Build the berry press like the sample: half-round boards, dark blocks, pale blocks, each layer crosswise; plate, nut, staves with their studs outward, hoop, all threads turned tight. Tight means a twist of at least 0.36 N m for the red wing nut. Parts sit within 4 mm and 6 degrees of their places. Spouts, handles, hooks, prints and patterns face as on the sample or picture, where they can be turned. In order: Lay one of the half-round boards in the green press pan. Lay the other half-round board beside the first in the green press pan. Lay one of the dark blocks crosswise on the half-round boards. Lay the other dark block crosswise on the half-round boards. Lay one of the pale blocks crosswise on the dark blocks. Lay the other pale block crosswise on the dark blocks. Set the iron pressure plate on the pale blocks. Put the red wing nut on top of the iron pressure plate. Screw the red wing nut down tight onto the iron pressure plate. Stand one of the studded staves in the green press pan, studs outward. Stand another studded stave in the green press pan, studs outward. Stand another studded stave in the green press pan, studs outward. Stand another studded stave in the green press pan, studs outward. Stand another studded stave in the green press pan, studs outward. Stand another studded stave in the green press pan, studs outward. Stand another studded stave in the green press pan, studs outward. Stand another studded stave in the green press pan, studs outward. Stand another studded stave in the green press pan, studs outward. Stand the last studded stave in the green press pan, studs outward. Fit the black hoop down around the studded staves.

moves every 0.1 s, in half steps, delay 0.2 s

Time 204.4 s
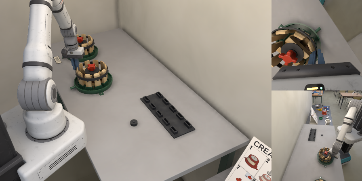C536 R414705573502600500401501516007e412577512

R500434500
R504412498
R509400489500500500540
R521402475500500500540
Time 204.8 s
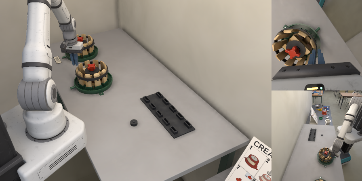C536 R414698574502600500401501516007e412572507

R536412459500500500540
R551434440500500500540
R563454429500500500540
R560470429498500499540
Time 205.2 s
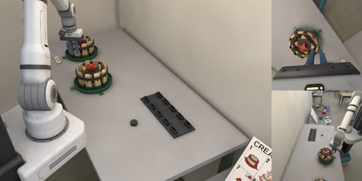C536 R417678570502600501401501516016e414563494

R555480438
R537490457
hold
R502500497
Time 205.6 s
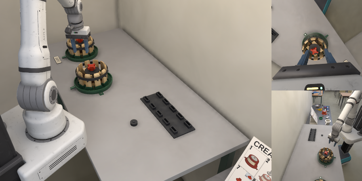C536 R429669556502600501401501516052e417556481

hold
R500500500
hold
hold
